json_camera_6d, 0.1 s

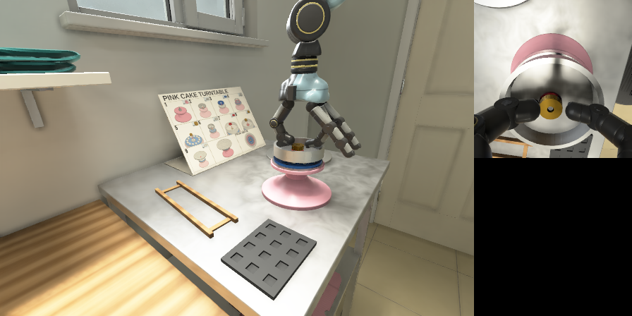R 164 -35 570, 5 93 36, 77 20 -61, 29, tips 0 -27 158, 30 124 157, 0 25 160, -30 125 157. Base. Camera 315, -4 -93 -35
{"arm": {"position": [0.164, -0.035, 0.570], "rotation": [0.636, -0.307, 0.708, 0.770, 0.196, -0.607], "gripper": 0.029, "thumb": [0.000, -0.027, 0.158], "index": [0.030, 0.124, 0.157], "middle": [0.000, 0.025, 0.160], "ring": [-0.030, 0.125, 0.157]}, "base": [0.000, 0.000, 0.000]}

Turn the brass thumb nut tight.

{"arm": {"position": [0.164, -0.033, 0.571], "rotation": [0.431, -0.345, 0.834, 0.901, 0.117, -0.417], "gripper": 0.029, "thumb": [0.000, -0.027, 0.158], "index": [0.030, 0.124, 0.158], "middle": [0.000, 0.025, 0.160], "ring": [-0.030, 0.124, 0.157]}, "base": [0.000, 0.000, 0.000]}
